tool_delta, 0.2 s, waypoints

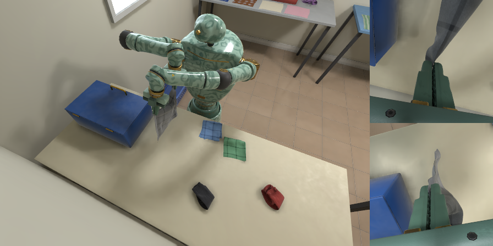R -49 669 698, -6 100 0, 90 5 -43, 2. L -137 669 517, -15 98 -12, 91 9 -41, 2. Base. Camera 960, 1 83 56, 100 -1 0

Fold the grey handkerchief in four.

R507473502513501499498 L498473507517495497498 B500500500
